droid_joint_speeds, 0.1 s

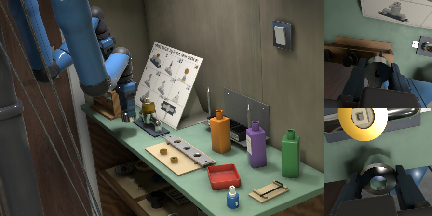R joints -47 14 82 0 -96 52, 380 105 96, -1 -1 -100, -8 -100 1, 57. L joints 18 1 123 0 -110 -23, 443 332 237, 23 8 -97, -8 -99 -10, 38. Torso joints 785. Base. Camera -453 -1584 801, 47 81 -35, 84 -54 -10

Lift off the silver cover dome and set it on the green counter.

[0.00, 0.09, -0.76, 0.00, 0.68, 0.00, 0.50, 0.00, 0.00, 0.00, 0.00, 0.00, 0.00, 0.70, 0.000, 0.000, 0.000, 0.00]
